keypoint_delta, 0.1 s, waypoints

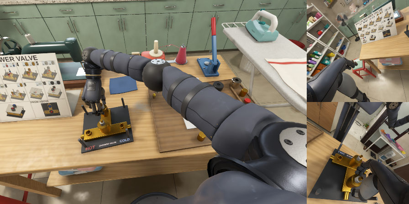R -231 508 394, 0 100 0, -4 0 -100, 42, tips 14 18 124, 24 75 125, 7 76 125, -10 40 66, -21 39 59. L -524 280 -102, 0 100 0, 65 0 -76, 96, tips 15 12 123, 21 -106 124, 4 -106 125, -13 -107 122, -28 -104 102. Base. Head -30 50. Camera 593, 0 77 64, 100 0 0

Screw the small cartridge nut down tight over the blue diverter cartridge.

R500500500500500496500500504t499499500i500499500m500499500r500501499l500500500 L500500499499500500501499501t500500500 B500500500 E502500
